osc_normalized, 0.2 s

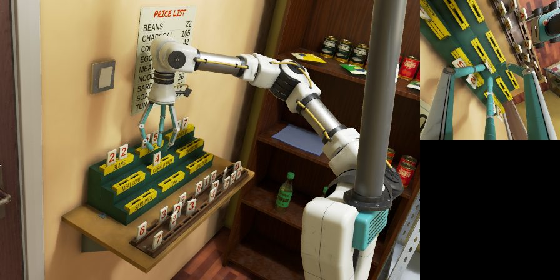R 670 -15 162, -6 1 -100, -65 76 4, 29, tips 0 -21 200, 18 11 200, -18 11 200. Base. Camera -80 733 711, 54 -72 -43, -74 -65 17

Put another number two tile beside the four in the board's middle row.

[-0.218, 0.003, -0.116, -0.004, -0.022, 0.014, 0.67, 0.000, 0.000, 0.000, 0.000, 0.000, 0.000, 0.000, 0.000, 0.000, 0.000, 0.000, 0.000]
